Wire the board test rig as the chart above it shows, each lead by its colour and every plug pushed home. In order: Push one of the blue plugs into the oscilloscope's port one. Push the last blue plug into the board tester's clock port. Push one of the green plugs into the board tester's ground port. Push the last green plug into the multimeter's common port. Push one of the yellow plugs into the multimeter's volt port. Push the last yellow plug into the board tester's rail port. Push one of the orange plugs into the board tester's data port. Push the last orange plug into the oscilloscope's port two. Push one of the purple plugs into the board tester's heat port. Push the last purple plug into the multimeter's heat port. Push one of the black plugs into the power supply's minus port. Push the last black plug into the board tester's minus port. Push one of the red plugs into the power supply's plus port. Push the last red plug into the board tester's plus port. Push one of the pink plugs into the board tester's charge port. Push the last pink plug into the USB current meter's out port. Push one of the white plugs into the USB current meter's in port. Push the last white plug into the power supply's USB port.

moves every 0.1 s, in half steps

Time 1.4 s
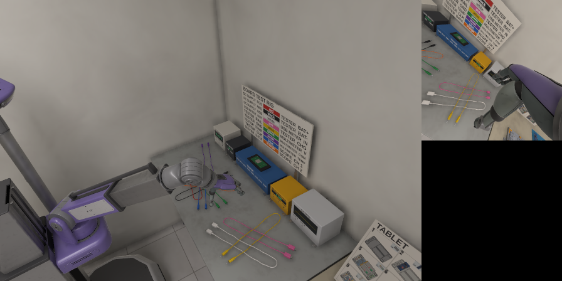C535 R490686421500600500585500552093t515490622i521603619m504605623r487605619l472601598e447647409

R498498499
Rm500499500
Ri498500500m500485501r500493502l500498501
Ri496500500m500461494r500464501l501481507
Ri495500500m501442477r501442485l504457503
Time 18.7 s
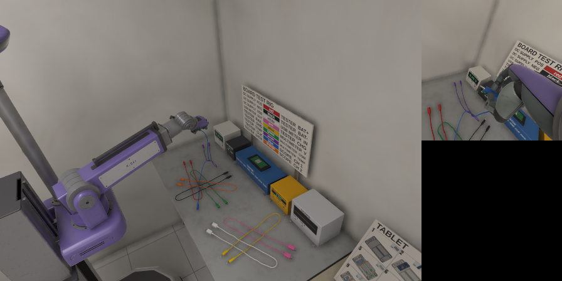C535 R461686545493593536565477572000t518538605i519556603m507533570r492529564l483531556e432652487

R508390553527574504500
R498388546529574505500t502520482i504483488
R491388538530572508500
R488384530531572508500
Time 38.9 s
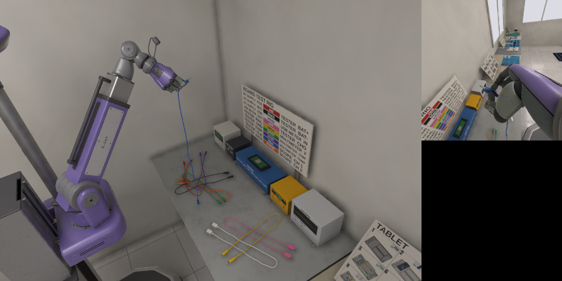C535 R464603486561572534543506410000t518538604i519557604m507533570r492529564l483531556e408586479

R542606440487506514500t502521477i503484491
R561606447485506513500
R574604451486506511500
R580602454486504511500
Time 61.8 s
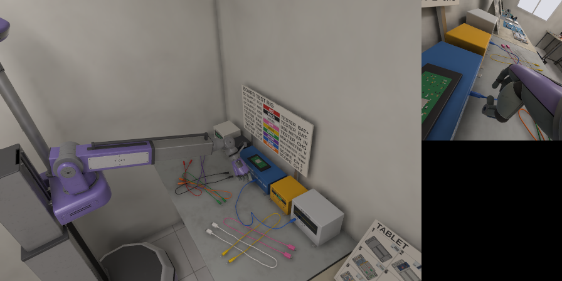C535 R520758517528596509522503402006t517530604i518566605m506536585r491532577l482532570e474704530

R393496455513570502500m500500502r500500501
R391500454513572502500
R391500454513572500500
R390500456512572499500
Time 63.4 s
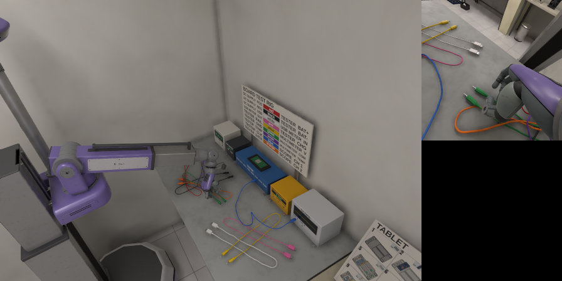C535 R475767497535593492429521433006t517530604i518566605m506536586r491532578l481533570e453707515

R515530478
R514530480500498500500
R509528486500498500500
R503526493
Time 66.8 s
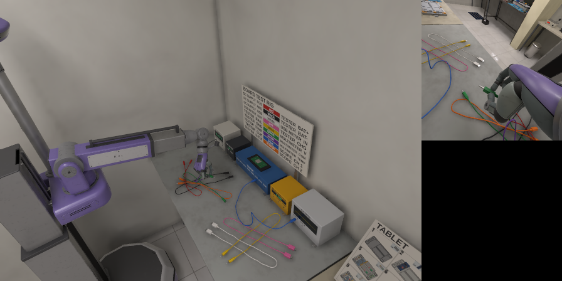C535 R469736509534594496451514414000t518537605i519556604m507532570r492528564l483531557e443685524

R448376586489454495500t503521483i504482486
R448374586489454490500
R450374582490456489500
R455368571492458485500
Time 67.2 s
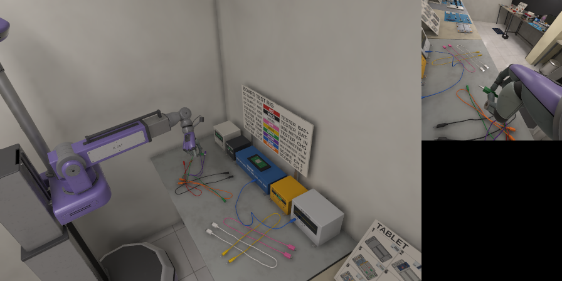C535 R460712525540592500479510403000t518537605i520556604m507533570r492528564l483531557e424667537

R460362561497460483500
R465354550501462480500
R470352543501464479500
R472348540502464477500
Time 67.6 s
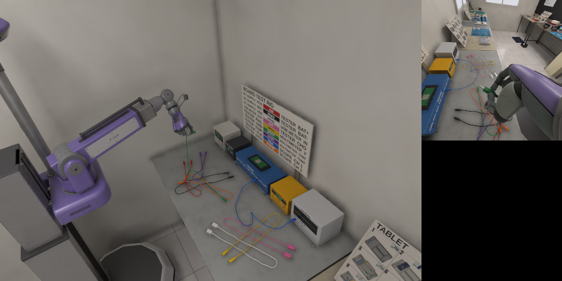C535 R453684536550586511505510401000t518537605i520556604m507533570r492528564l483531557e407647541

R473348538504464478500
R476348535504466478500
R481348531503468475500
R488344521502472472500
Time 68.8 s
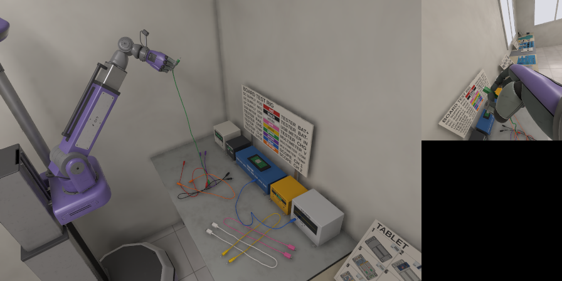C535 R450595544571556543553499415000t518537605i519556604m507533570r492528564l483531557e386589532

R504400500501488480500
R503422499501492485500
R503442499499494488500t502521481
R501468498
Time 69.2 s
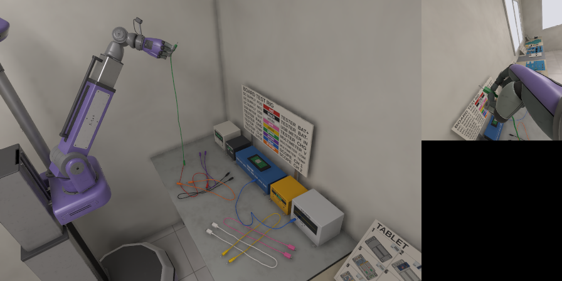C535 R451581545573550547557493418000t518537605i519556604m507533570r492528564l483531557e385580530

Rt502518484i503486490l501500500
R501496498501500498500t501513488i502490494m500499499r500500497l501500499
Rt501511490i502492495
Rr500500498
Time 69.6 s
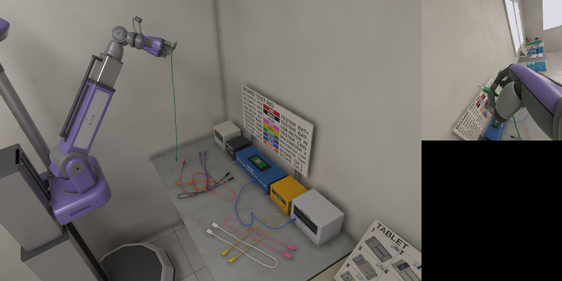C535 R451581545573549547557493418000t518538604i521557604m507532569r492528563l483531555e384579530

Rl500500501
R502500496
Rt501509492m500501501r499501500
R502500496
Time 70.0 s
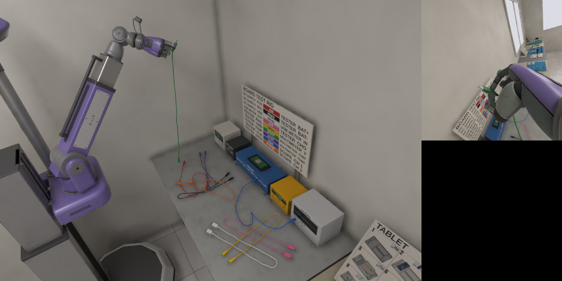C535 R451581545573549547557493418000t518538603i521558605m507532569r492528563l483531556e385579530

hold
hold
hold
hold
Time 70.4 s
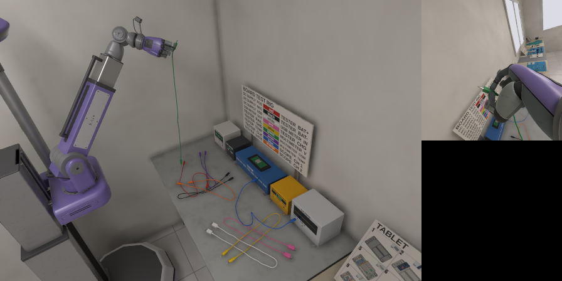C535 R451581545573549547557493418000t518538603i521558605m507533570r492529564l483531556e385579530

hold
hold
hold
hold
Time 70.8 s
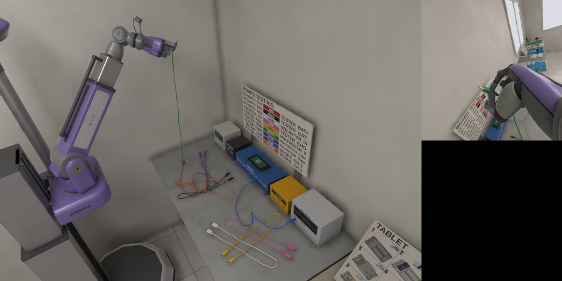C535 R451581545573549547557493418000t518538603i521558605m507533570r492529564l483531556e385579530

hold
hold
hold
Rt502509494i500490494r500500499l501500501
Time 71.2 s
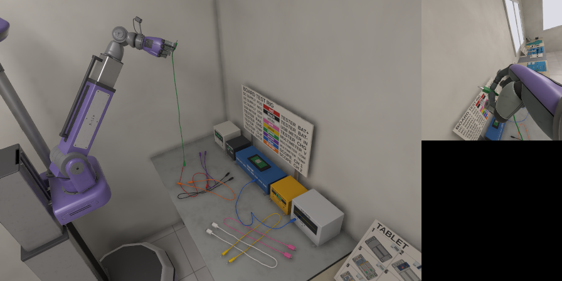C535 R451581545573549547557493418000t518538603i521558605m507533570r492529564l483531556e385579530

hold
hold
hold
hold
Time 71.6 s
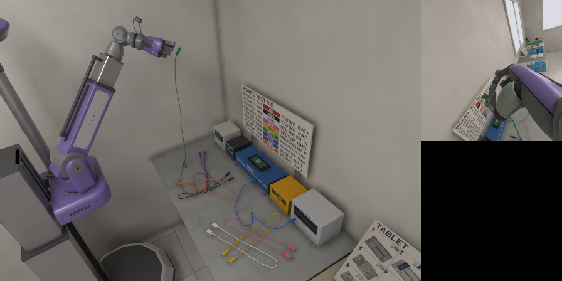C535 R451581545573549547557493418000t519542600i522552602m507533570r492529564l483531556e385579530

Rt500507497i499491494
Rt500509496i500490493
Rt501511494i501488491
Rt502514492i502486489
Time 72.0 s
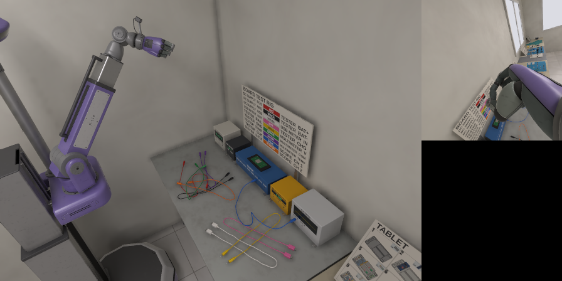C535 R451581545573549547557493418000t517543601i520552602m507533570r492529564l483531556e385579530

Rt503515490i504485487
Rt503517488i504483485
Rt502513492i503487489m500499498r500499497l500500498
Rt502508495i503492492l501500497
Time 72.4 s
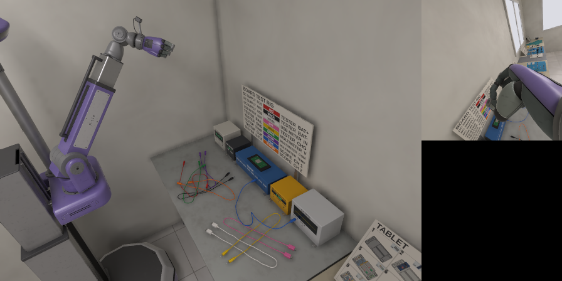C535 R451581545573549547557493418000t517543601i520552602m507532569r492528563l483531555e385579530

Rt501503499i501496496m500499498r500499497
Rt501497502i501501499m500499498r500500498l501500499
R501502498i501501499m500500501r500501500l500500501
R500522500501500503500t500494502i500504501m500501505r499501504l500500502
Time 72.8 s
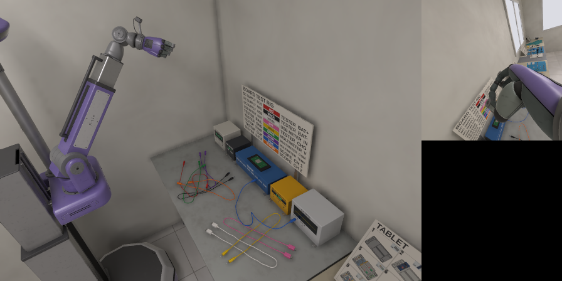C535 R451581545573549547557493418000t518540603i521554602m507531568r492528562l483531554e385579530

R501544503499498506500t499491502i499509502m500501511r499503508l501499509
R501572507497498512500t500489502i498513503m500503515r499501510l499501516
R502592510496496513500t500491502i498511502m500503510r500501506
R502612514496496518500t500495500i498506501m499503509r500500506
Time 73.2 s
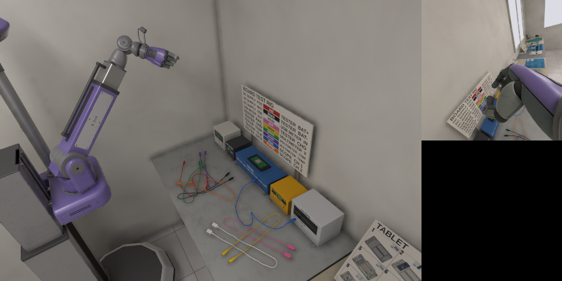C535 R451596547569555547559495419006t517529605i519567605m507534582r492530573l481531568e385588531

R502628514495496520500t500499499i499501500m499503505r500501504l500502504
R503638517494496522500l501501502
R501642516493496523500r499501503
R502642519493496523500
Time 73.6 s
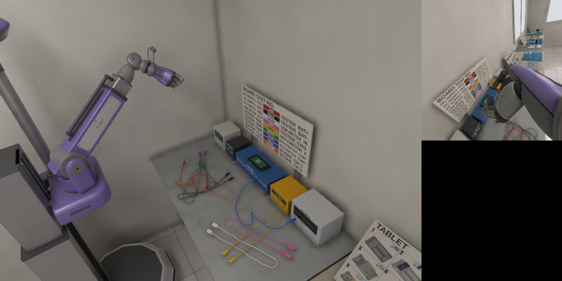C535 R451624551559566546561501421008t517529604i518567605m506536587r491531577l481532570e387605532

R502642519493496523500
R502642519493496523500
R501642516493496523500t500501500
R501642516492498521500
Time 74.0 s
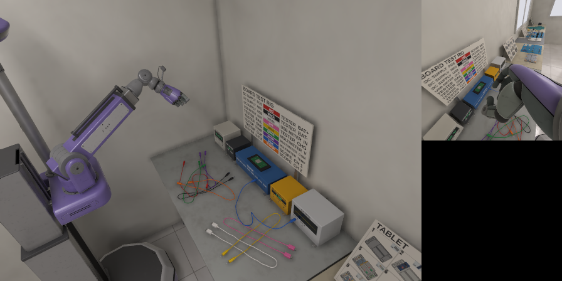C535 R451652555548575545563506422007t517529604i518567605m506537587r491531578l481532570e391623535

R502644519492498521500
R502644519494498522500
R502642519493498523500
R501642516493498523500
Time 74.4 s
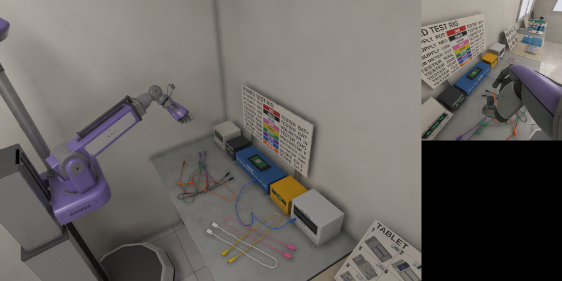C535 R451681559537583541562511423007t517530604i518567605m506537587r491531578l481532570e395641539

R502640519492498521500
R502640519492498521500
R501642521492498521500
R502642519495498520500
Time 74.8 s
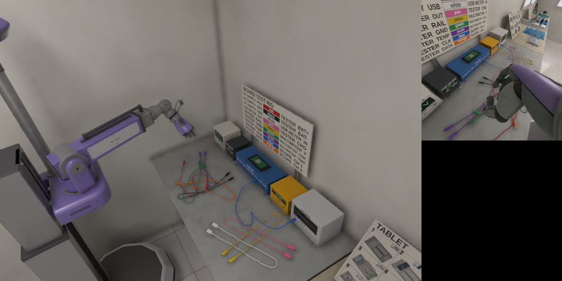C535 R451710563525589538561516423007t517530604i518567605m506537587r491531578l481532570e401660545

R502644519495498520500
R503642517494498517500
R501642516494500517500
R500638513496500513500
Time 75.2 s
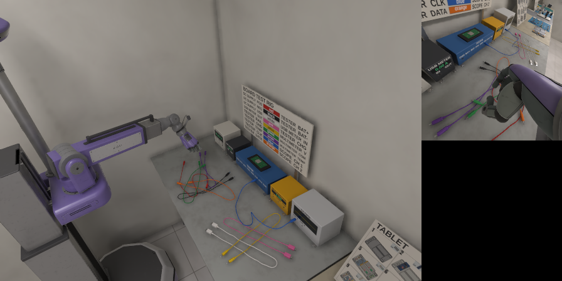C535 R451738567514593534560520422007t517530604i518567605m506537587r491531578l481532570e407680551

R500632509497500510500
R499616502
R498600499
R499576497
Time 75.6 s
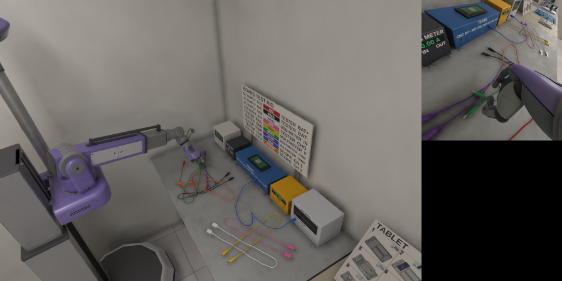C535 R451761568511593534559521422007t517530604i518567605m506537587r491531578l481532570e409700553

R499556497
R499530497
hold
hold
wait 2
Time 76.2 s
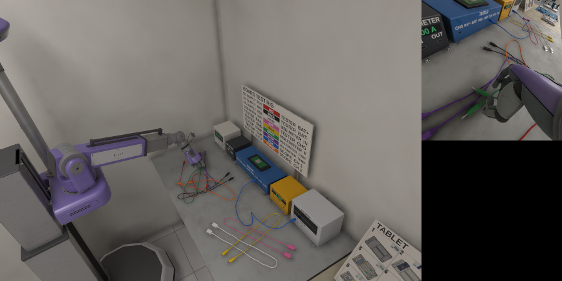C535 R451766568511593534559521422007t517530604i518567605m506537587r491531578l481532570e409706553

R509512504493498497500
R517526510486496493500
R519536511484496492500
R514536509490498493500
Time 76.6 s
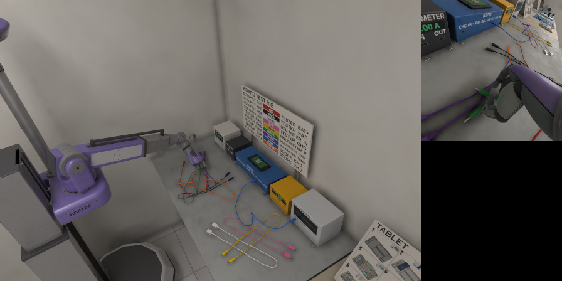C535 R454771569514595527561513422007t517530604i518567605m506537587r491531578l481532570e411711558

R507530503495500496500
R503522499
R501510498
hold
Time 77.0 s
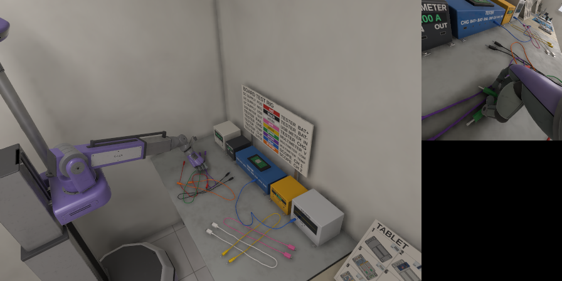C535 R455775569516596525562510422007t517530604i518567605m506537587r491531578l481532570e411716560

hold
R499500497t500501500
R499498497t500504500i500497500
hold
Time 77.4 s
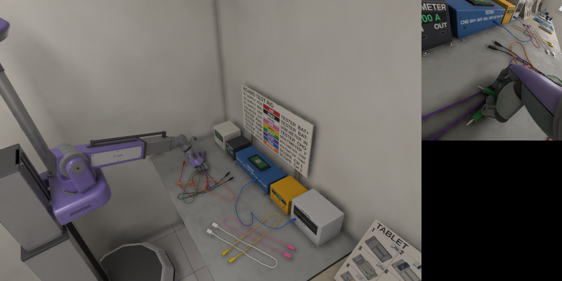C535 R455775569515596525562511422006t518531604i518566605m506537587r491531578l481532570e411716559

Ri500497500
Rt500502500i501496499
Rt500502500
Rt500502500i501496499
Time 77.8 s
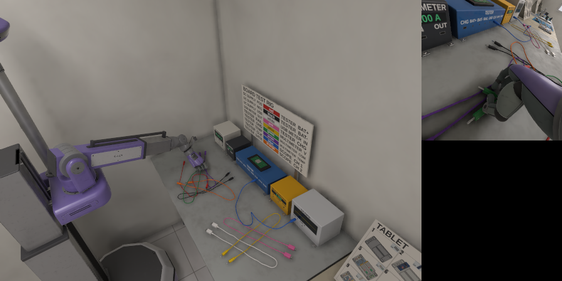C535 R455775569515596525562511422000t518534604i519562604m506537587r491531578l481532570e411716559

Rt500502500i500497499
Rt500503500i500497499
Rt500503500i500497500
Rt499500500
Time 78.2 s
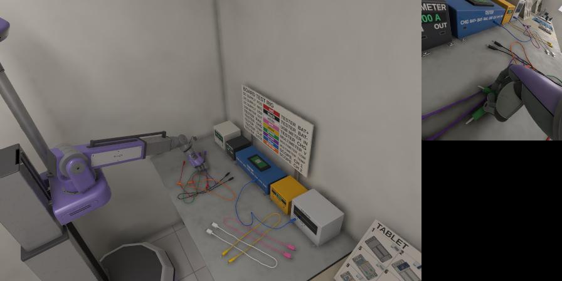C535 R455775569516596525562510422000t518536604i519559603m506537587r491531578l481532570e411716559

Rt500502498i500498499r500500499
Rt501510493i502490493m500498496r501499496l501500497
Rt503518488i504484488l502499496
Rt503519487i504483488m501498496r500499496
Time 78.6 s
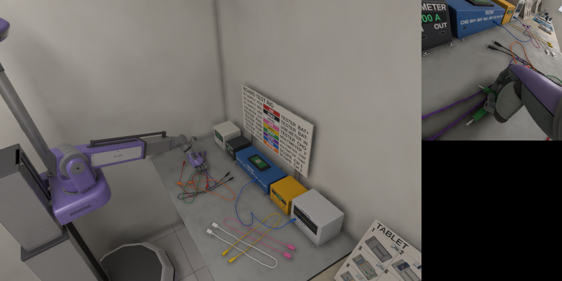C535 R455775569516596525562510422000t518537604i519557603m506535584r492530575l482532568e411716559

Rt502521485i504482487m501498496r500499496l502500496
Rt502522484m500498496r500499496l502500496
Rm500499496r500499496l501500496
Rm500499496r500499496l501499496
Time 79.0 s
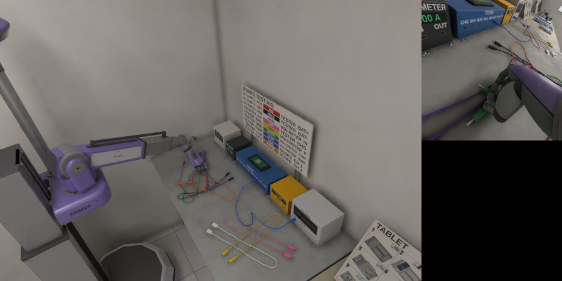C535 R455775569516596525562510422000t519537605i520556603m507533579r492529572l483531563e411716559

Rm500499496r500499496l501499496
Rt502522482m500499496r500499496
Rm500499496r500499496l500500498
Rm500499496r500500496
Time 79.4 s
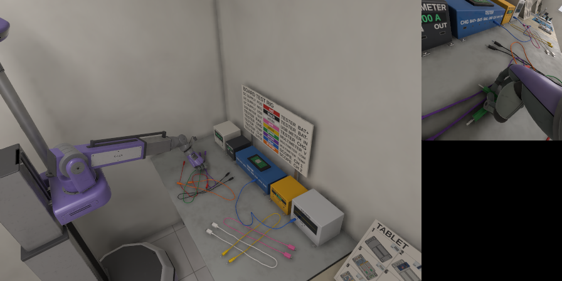C535 R455775569516596525562510422000t519537605i520556603m507532575r492528567l484530559e411716559

R499496497
R494478495m500500497l500501499
R489456490
R483428485m500501498r500500497
